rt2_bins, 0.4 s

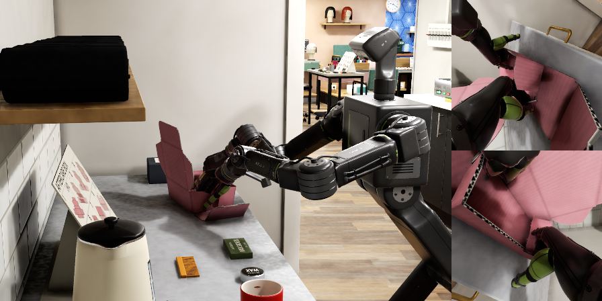R 505 -243 37, -2 -49 -87, 100 3 -4, 74, tips 15 -7 124, 15 120 117, 6 43 74, -10 41 66, -21 39 59. L 560 -51 32, 59 -3 -81, 6 100 0, 0, tips 15 -40 125, 20 -52 125, 4 -53 125, -13 -54 122, -27 -52 109. Base. Camera 815 1769 576, -17 -97 -20, -99 17 0

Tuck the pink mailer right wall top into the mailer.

0 126 123 123 128 130 125 108 128 128 128 128 116 133 128 128 128 128 128 128 128 128 128 128 133 122 127 129 133 255 128 128 128 128 127 129 128 128 128 128 128 128 128 128 128 128 128 128
